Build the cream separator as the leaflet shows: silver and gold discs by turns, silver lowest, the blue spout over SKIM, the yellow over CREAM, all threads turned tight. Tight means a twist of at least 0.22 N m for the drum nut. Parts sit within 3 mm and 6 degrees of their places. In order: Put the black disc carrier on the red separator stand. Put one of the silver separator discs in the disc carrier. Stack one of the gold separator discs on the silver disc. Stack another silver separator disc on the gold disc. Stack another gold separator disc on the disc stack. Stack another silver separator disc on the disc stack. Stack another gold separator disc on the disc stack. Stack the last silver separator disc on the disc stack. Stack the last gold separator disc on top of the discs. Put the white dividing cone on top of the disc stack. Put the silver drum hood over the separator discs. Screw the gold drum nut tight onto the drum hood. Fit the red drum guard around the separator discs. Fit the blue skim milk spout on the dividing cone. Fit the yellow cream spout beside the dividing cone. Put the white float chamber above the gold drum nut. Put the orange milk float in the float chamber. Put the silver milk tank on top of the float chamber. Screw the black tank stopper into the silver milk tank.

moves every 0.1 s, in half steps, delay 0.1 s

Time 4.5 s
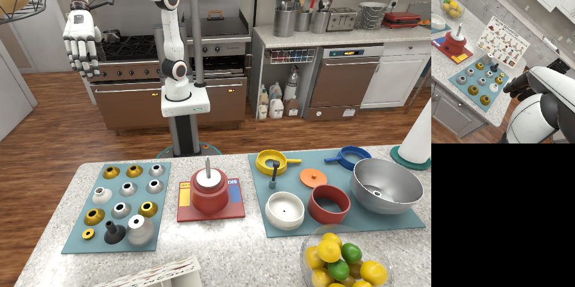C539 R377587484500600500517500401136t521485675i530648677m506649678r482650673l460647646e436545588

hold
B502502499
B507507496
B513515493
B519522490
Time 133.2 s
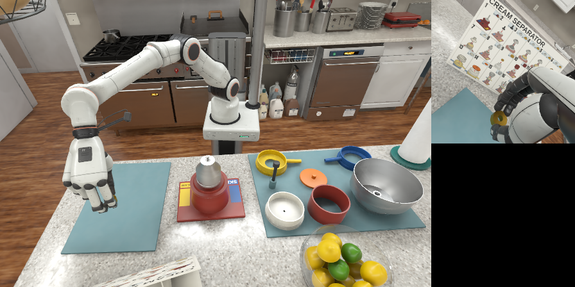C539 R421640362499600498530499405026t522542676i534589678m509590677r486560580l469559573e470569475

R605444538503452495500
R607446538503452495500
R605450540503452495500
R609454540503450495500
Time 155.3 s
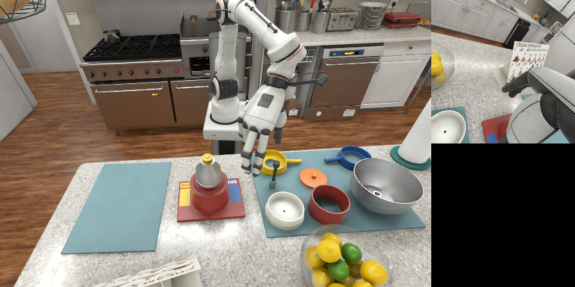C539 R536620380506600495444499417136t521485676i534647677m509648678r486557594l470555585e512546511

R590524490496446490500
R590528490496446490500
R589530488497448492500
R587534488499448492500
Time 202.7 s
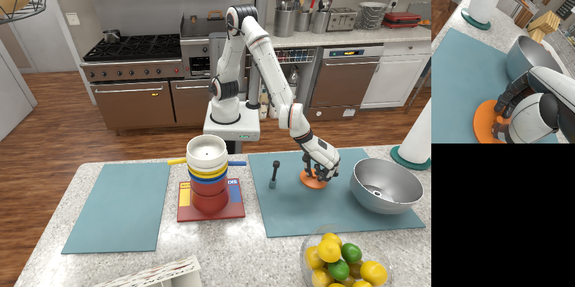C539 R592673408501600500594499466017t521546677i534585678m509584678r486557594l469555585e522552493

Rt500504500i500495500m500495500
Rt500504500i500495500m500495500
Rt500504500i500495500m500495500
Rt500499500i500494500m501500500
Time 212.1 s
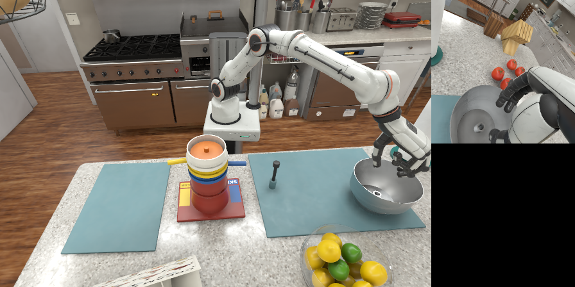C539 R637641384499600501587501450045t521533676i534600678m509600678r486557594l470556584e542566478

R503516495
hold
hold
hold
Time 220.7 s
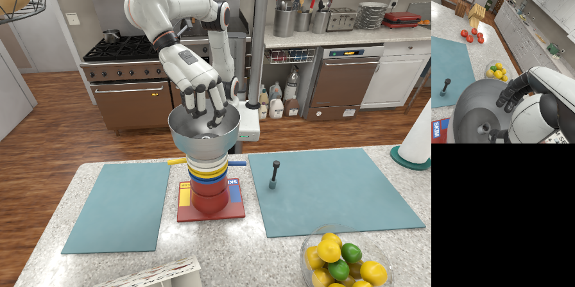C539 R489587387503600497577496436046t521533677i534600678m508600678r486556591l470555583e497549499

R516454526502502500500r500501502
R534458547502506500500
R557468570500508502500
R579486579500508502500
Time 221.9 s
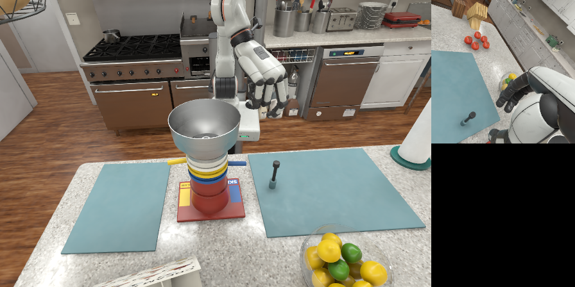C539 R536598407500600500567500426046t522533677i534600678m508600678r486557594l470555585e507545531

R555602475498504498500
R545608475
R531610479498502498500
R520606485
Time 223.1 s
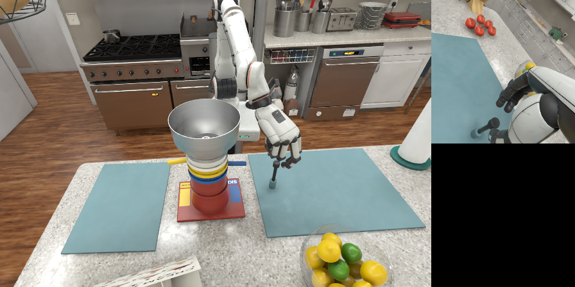C539 R550640400501600499564499423046t522533677i534600678m508600678r486557594l470555585e508545520

R496530501
R498534500
R498528500
R498516502
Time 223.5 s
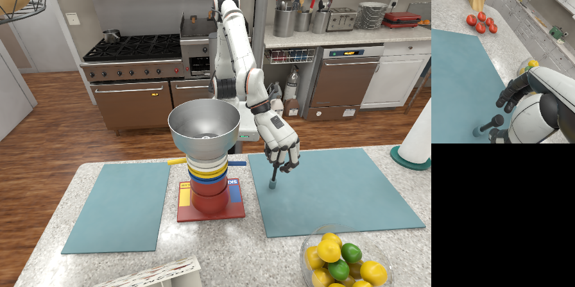C539 R550646400501600499564499423044t522534677i534599678m508599678r486557594l470555585e508545518

R498504502
hold
hold
Rt500504500i500497500m501498500
Rt500509500i500492500m501492500
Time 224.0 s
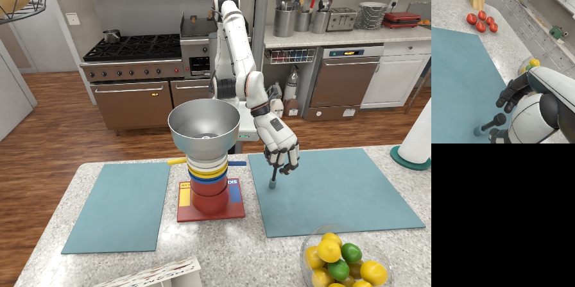C539 R550648400501600499564499423044t522534677i534599678m508599678r486557594l470555585e508545517

Rt500513500i500488500m500489500
Rt500512500i500488500m500488500
Rt500511500i500488500m500488500
Rt500504498i500497499m500498499l500500499
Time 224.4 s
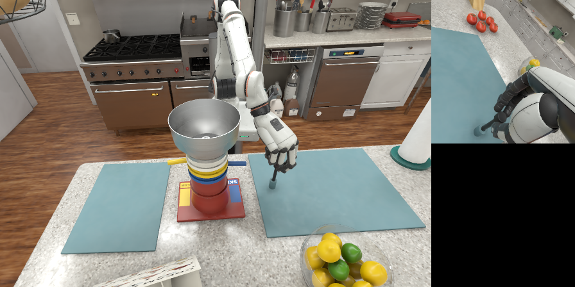C539 R550648400501600499564499423016t522548678i534584679m509585678r486557594l470555585e508545517

Rt500510496i499497498m499497498r500500496l500501497
Rt501518493i498495497m499495496l501500496
R498496502m499493497r500500496l501501496
R498478502t501516495i499492498m500491497r500500496l501501496
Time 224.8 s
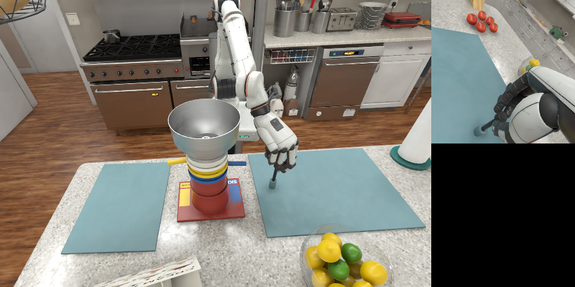C539 R550648400501600499564499423014t522550676i533584678m508586677r486557589l470556581e508545517

R498460500r500500496
R498446500r500501496l500501497
R496440503r500501496l500501497
R488434502500504500500
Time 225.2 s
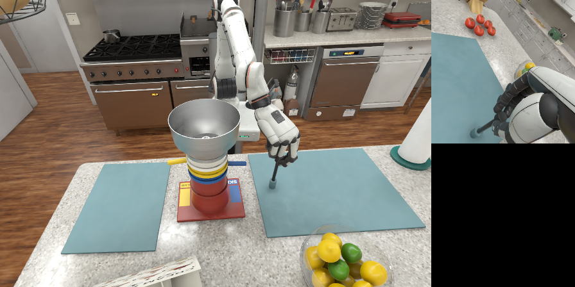C539 R550639400501600499564499423013t522550676i534584678m509586678r486558585l470557577e508545520

R478430501502508498500r499501496l500501497
R467414499503510495500
R457400499503512493500
R449392500503514491500r500502498l500501498
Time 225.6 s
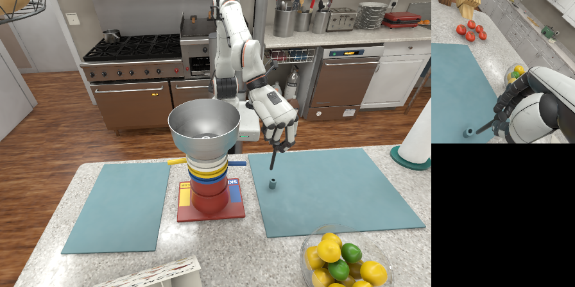C539 R545621399503600499559497419013t522550676i534584678m509586678r486559581l469559574e507545525

R443396501504516489500
R437396498506518485500
R435400498507518483500
R431404497509518478500
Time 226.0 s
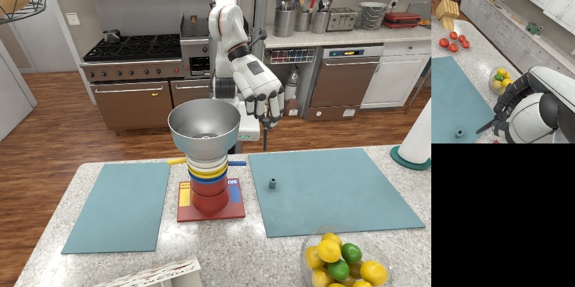C539 R531596399516599501546494412013t522550676i534583678m509586678r486560579l469560572e507545528

R426404493510518472500
R424406492510520470500
R425408489508520472500
R427408485506520477500
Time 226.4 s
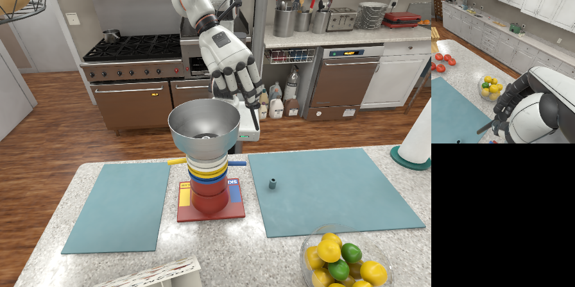C539 R518577398534594503533491406012t522550676i534582677m509586678r486560579l469560572e507545524

R428408481505520481500i499495498m499490495r499501500
R432410478503522495500
R438416477502524512500
R450432475503522530500
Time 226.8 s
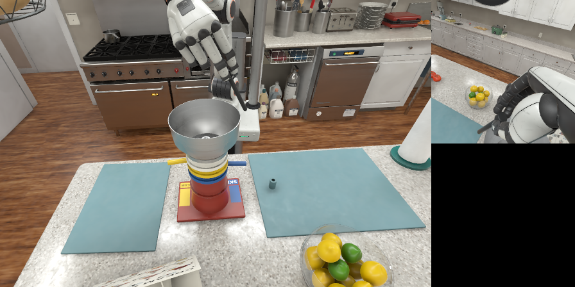C539 R503557393542591499516491402012t522550676i534582677m508586678r485561579l469560572e503546514

R458454474503522544500
R464480475504518550500
R470496478505514546500
R481510485503508532500
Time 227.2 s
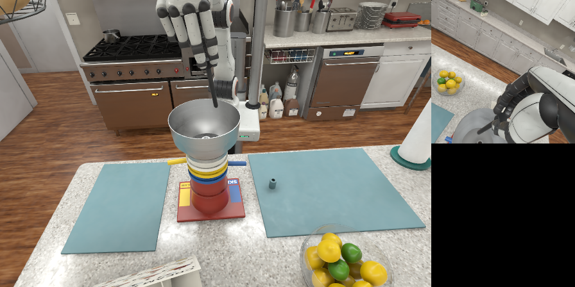C539 R491549387508600498502498400011t523551676i534581677m508586678r485561579l469560572e501548502

R491514493501504518500
R496510499
R496502501500500502500
hold
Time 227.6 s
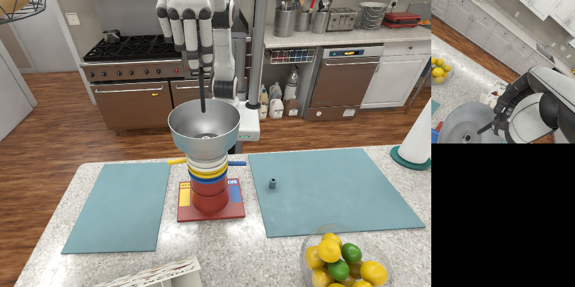C539 R490552386500600499500499400011t523551676i534581677m508586678r485561579l469560572e502548503

Rt499514496i499497499
R501502504
R501518508494500501500
R502534512492500499500
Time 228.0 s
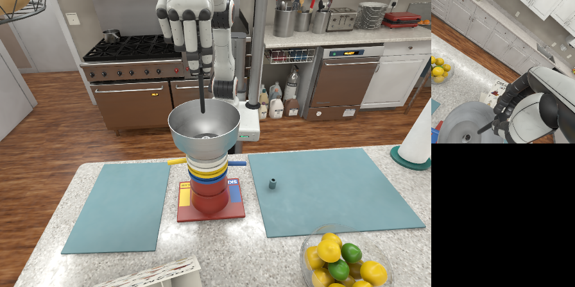C539 R490554386500600498500498400011t523551676i533581677m508586678r485561579l469560572e503547506

R502546512494500499500
R501554504
R500550500
R500536502
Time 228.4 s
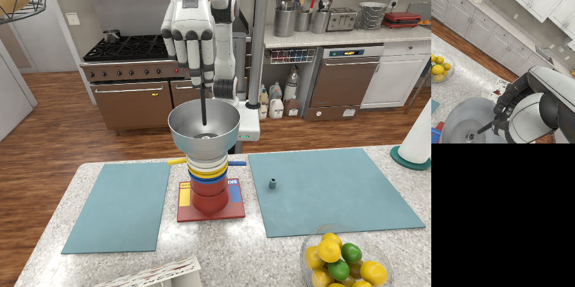C539 R490564387500600495500495400011t523551676i533581677m508586678r485561579l469560572e505546514

R499518504
hold
Rt498514495m500489495
hold
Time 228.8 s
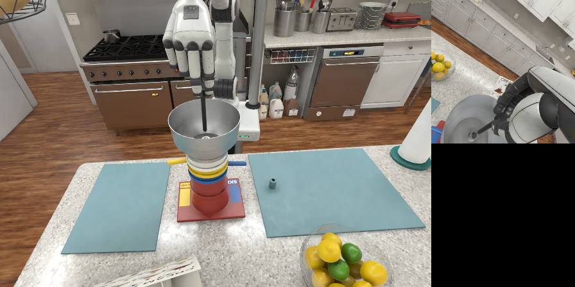C539 R490567387500600495500495400011t522551676i533581677m508586678r485561579l469560572e505545517

R500500502
R500516502
R500532502
R498534502
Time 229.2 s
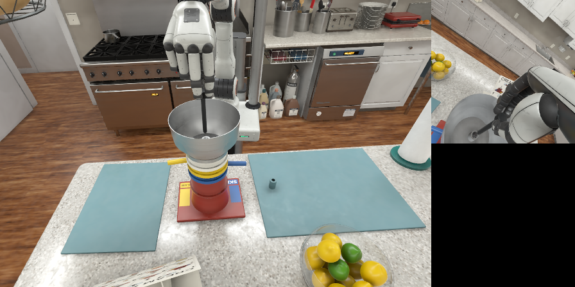C539 R490570387500600495500495400011t522551676i533581677m508586678r485561579l469560572e505545517

R498528502
R498526502500500498500
R500526502
R498528502500500500500
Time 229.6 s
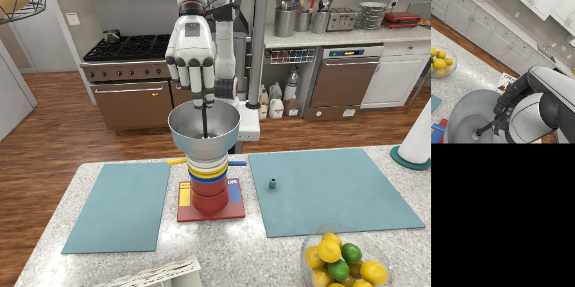C539 R490577387501600495500495400011t522551676i533581677m508586678r485561579l469560572e506545520

R500526502
R500516502
Rt497514495m500488494
hold
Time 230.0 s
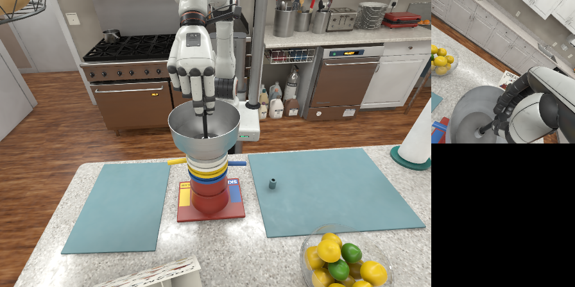C539 R490581387501600495500495400011t522551676i533581677m508586677r485561579l469560572e506545521

hold
R498500502t499507498i500499500m500494498
Rt501500500i500501500m500500501
Rt500499500m500501500
Rt500499500i500502500m500501500
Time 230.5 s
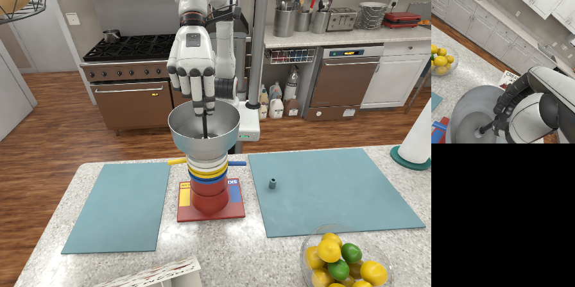C539 R490581387501600495500495400013t522550676i534581677m508587678r485561579l469560572e506545521

Rt500498500i500502500m500502499
Rt500498500i500503500m500502500
Rt500490500i500511501m500509500r500498505l501498505
Rt500485500i500516501m500513500l500498504
